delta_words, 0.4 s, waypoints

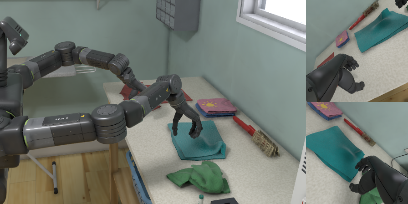R 140 674 1253, -14 99 -4, 95 14 27, 50, tips 15 15 125, 21 79 125, 4 80 125, -12 80 121, -27 82 109. L -37 690 1503, -7 100 -2, -96 -8 -28, 50, tips 15 -14 124, 21 -79 125, 4 -79 125, -12 -80 122, -28 -82 109. Base. Camera 1638, 1 40 92, 100 -3 0

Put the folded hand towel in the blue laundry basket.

R right 5 down 15 away 2 tipaway 0 close 1t500499500i500499500m500499500r500500500l500501500 L right 75 down 11 near 13 tipnear 1 tipleft 2t500499500i500500500m500500500r500501500l500500500 B500500500
